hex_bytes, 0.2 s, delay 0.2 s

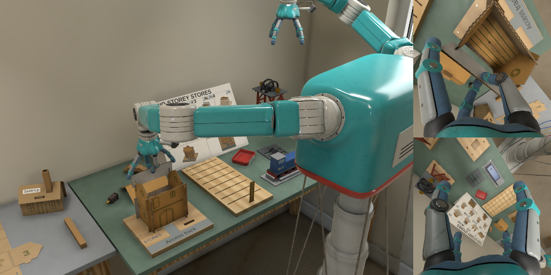R 288 393 1510, 0 100 0, -75 0 -66, 126, tips 0 -73 123, 72 0 123, 0 72 123, -72 0 123. L -204 739 1160, 0 100 1, 58 1 -82, 0, tips 0 6 122, 85 0 117, 0 -6 123, -86 0 117. Base. Camera 931, -1 47 88, 100 2 0

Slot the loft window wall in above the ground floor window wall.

800800800800800800000800800800800800800800800800800800800802802857800800800FFF800800800800800800800800800800800800800800800
